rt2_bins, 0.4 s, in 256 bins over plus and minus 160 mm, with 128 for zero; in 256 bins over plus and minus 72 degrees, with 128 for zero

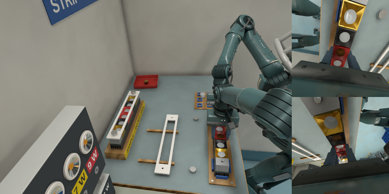R 312 -67 89, 3 51 -86, -100 6 0, 30. L 318 -5 69, 1 -1 -100, 100 -7 1, 42. Base. Camera 440 645 715, 19 -81 -56, -98 -15 -12

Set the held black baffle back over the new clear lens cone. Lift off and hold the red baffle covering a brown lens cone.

0 128 128 128 128 128 128 186 128 128 132 128 128 128 181 128 128 128
